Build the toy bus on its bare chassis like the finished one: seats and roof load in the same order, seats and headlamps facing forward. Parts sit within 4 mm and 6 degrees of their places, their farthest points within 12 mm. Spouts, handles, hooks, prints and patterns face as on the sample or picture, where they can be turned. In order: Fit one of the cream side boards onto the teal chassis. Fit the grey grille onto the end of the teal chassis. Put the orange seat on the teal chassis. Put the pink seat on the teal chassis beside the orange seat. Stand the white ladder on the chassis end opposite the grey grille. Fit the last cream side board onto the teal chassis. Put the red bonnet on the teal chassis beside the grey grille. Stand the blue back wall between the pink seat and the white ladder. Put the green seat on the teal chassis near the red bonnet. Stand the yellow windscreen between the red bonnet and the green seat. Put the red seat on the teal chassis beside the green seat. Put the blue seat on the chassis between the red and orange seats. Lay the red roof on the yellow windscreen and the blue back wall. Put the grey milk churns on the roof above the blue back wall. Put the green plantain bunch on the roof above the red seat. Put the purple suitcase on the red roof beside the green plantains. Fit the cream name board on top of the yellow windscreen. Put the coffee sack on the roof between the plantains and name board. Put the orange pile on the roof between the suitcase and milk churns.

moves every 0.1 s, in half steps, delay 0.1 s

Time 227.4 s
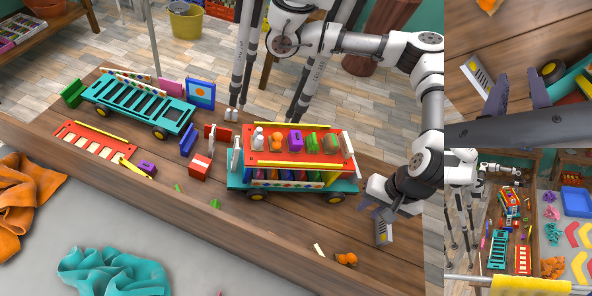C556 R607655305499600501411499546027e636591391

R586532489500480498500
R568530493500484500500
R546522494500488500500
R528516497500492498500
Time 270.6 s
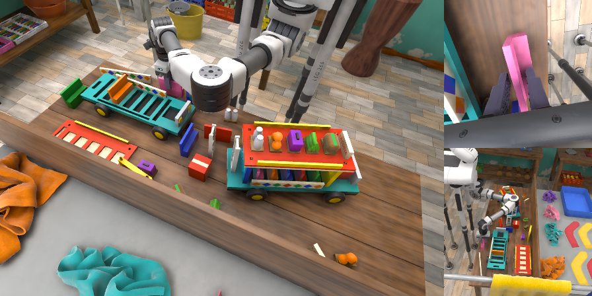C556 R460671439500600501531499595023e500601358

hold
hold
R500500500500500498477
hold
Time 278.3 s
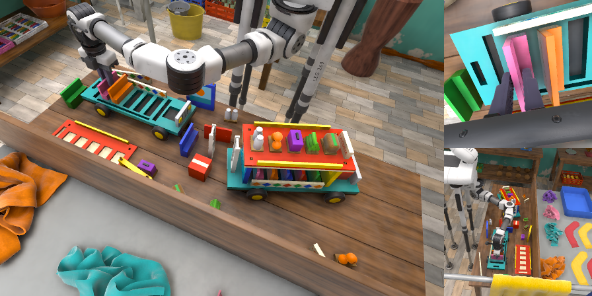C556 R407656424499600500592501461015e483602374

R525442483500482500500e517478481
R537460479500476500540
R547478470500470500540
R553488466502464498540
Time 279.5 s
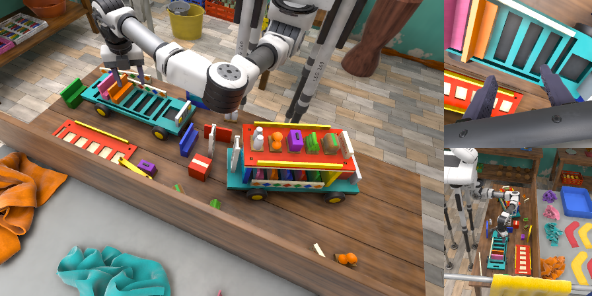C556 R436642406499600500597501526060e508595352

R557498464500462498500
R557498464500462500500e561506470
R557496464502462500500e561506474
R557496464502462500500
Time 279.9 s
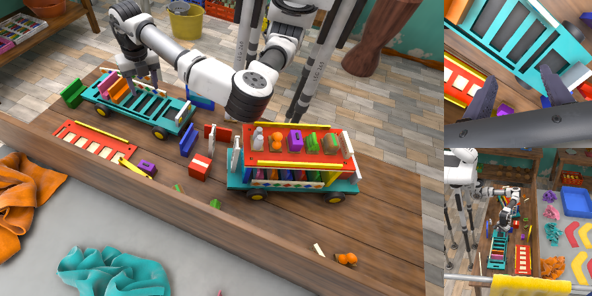C556 R448642399499600500586500552060e521595346

R557498464500462498500
R557498464500462498500
R557496464500462498500
R557496464500464500500
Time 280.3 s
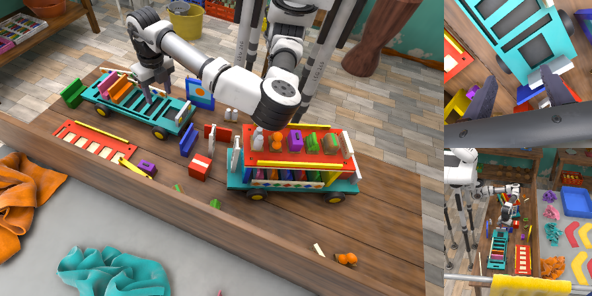C556 R460641391500600501568500573060e535595341

R557498466500464500500
R557498464500462500500
R557498464500462498500
R557496464500462498500
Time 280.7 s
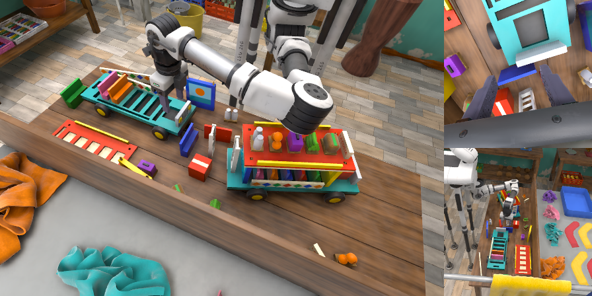C556 R472641384499600501545500589060e551594339

R559496464500462498500
R559498464500462500500
R557498464500462500500e576506509
R557498466500462500500
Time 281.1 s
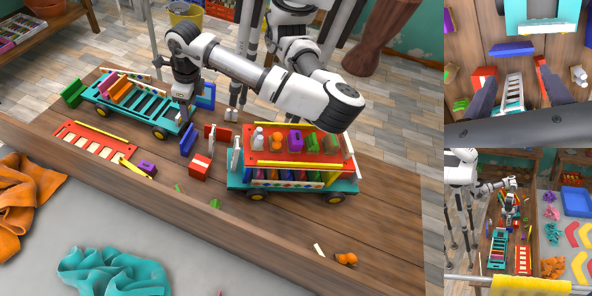C556 R485640376500600501519499598060e567593340

R555498466500464498500
R553498468500466498500
R545500472500470500500
R535504477500476500500
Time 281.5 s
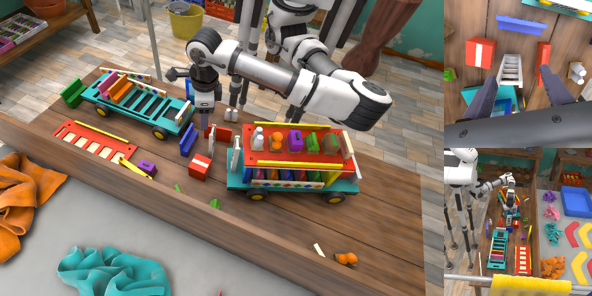C556 R496640369500600501492499600060e583594343

R525506485500484500500
R516504491500490498500
hold
R502500498
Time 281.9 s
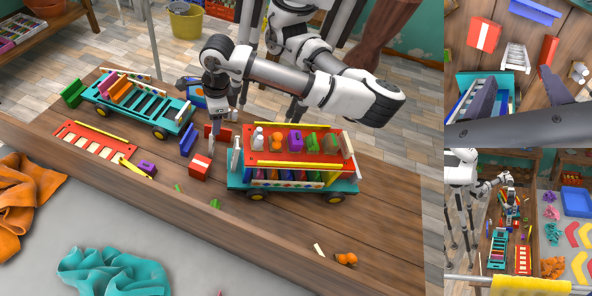C556 R502641366500600501479499598060e590594346

R500500500500500500500
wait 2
R498502500500506500500
R498504498500512500500
R498506498500520500500
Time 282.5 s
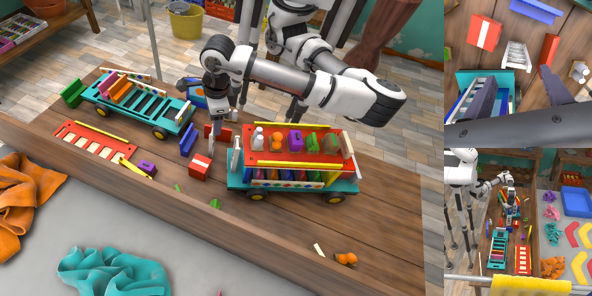C556 R502641366500600501480499598060e590594346

R498508500500526500500
R498508500500530500500
R498508498500530500500
R500508498500528502500
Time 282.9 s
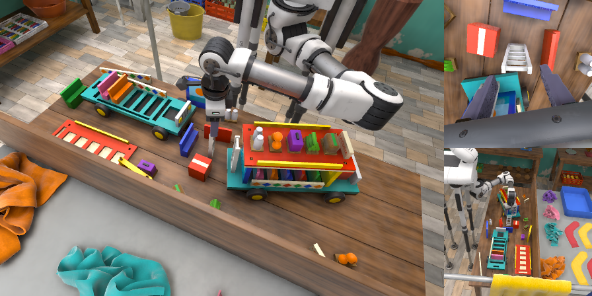C556 R502642365500600501497499600060e590596345

R500508500500524500500
R498510500498520500500
R498514500498516500500
R500530500500510500500e502526498
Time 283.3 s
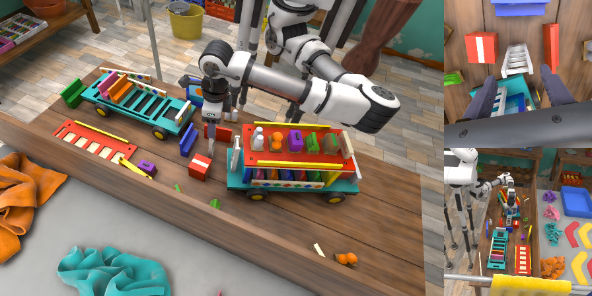C556 R501644365500600501515499599060e589598345

R500544500500506500500
R500556500
R500558500
R500552500
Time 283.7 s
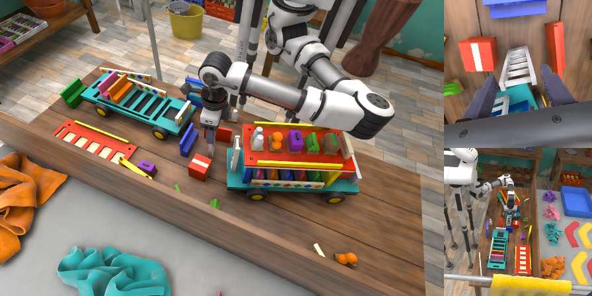C556 R501652365500600500521500598060e589604345

R500542500
R500530500
R500518500
R500508500
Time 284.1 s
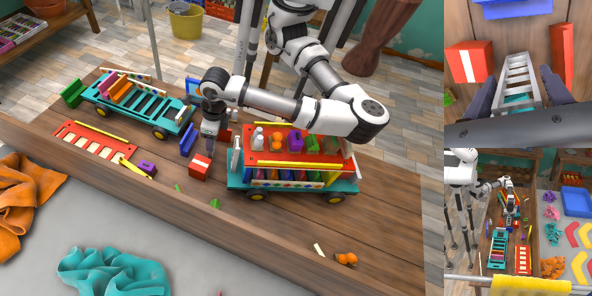C556 R501662365500600500521500598060e590608345

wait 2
R500500500500500500460
R500500500500500500460
R500500500500500500460
hold
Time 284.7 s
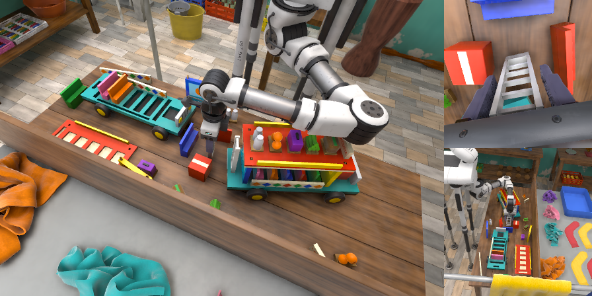C556 R501663365500600500521500598060e590609345

R500500500500500500460
R500500500500500500490
R500500500500500500490
R500500500500500500490
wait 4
R498482500
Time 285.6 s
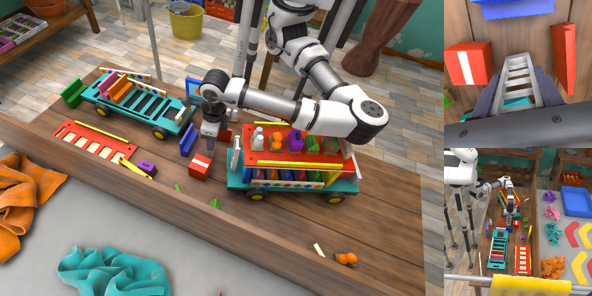C556 R501663365500600500521500598045e590609345

R494462502
R484440509
R469424519500502500500
R451418530
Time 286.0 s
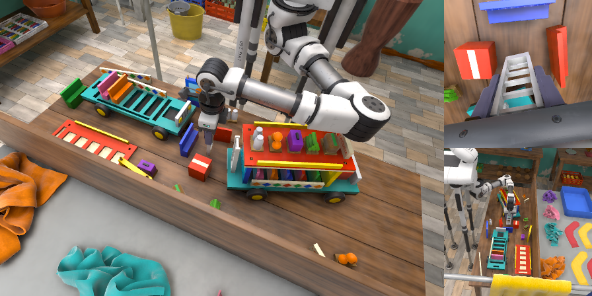C556 R499654366500600500521500598045e588605344

R436418538500504500500
R428420539
R426424541500504500500e402456490
R422438545500504500500e398460496
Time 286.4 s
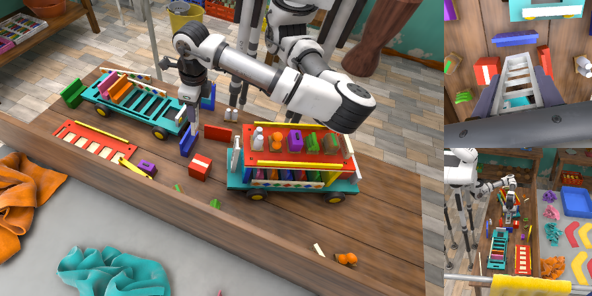C556 R486636374500600500523500597045e572594340

R416454549500504502500
R410472552500506502500
R406486556
R402494556500504500500
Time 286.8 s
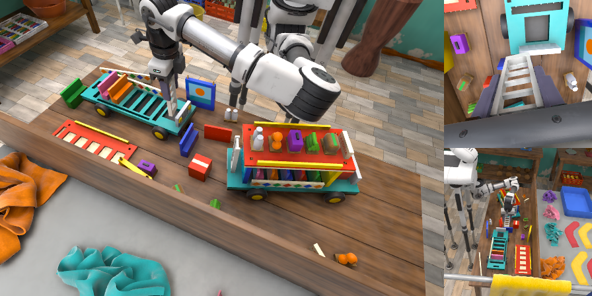C556 R468628385500600500527500596045e549586341

R402496556500506502500
R402494558500506502500
R402494558500506502500
R402494556
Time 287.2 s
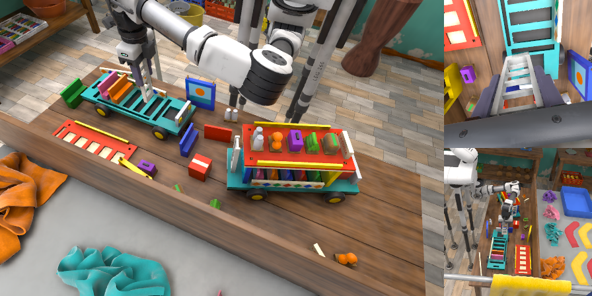C556 R447626397500600500530500595045e526582347

R402494556500504502500
R402494556500506502500
R404496556500506502500
R402498556500506502500
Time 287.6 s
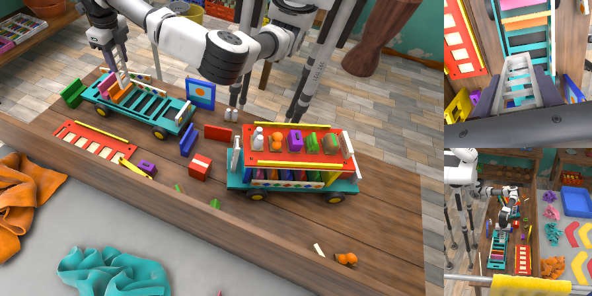C556 R427625409500600501534500594045e505580358

R402500554500506502500
R404504554
R408514552500504502500
R418534547498506502500
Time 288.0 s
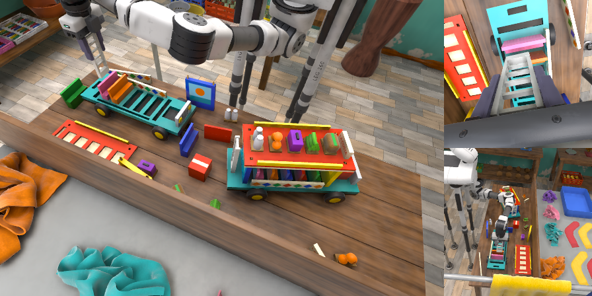C556 R406625421499600501537499593045e487581375

R428554539
R447562528500502500500
R465560517500502500500
R482546507
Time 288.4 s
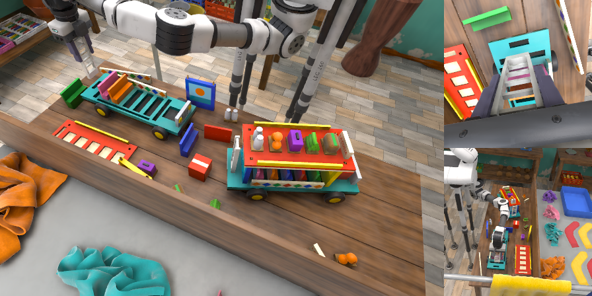C556 R393635429500600501539499592045e476587390

R492532504
R496516500
hold
hold
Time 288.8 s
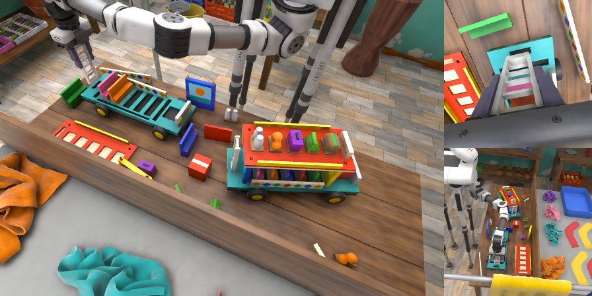C556 R391641430499600500540500592045e474590392

hold
R500502500
R500506502
R502510502
R502512502
R502512502502500500500
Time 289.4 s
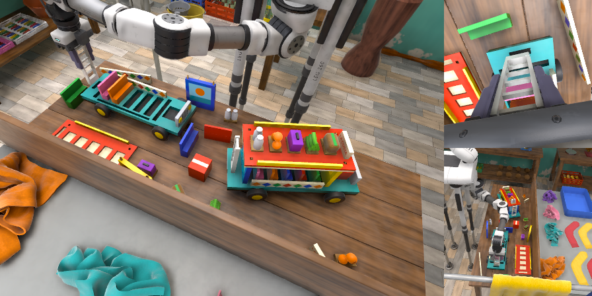C556 R391642430499600500540500592045e474591392

R500512504
R500510504
R500512504
R502512504
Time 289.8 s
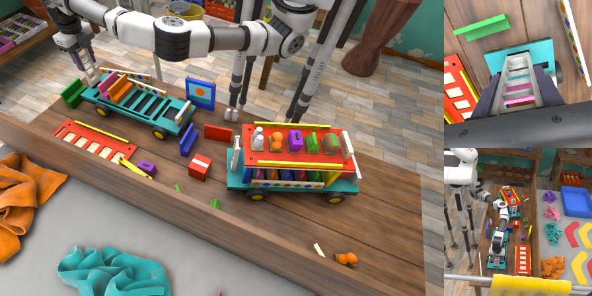C556 R391645431499600501540499592045e474592392

R502510502
R500508500
R500508500
R500508500
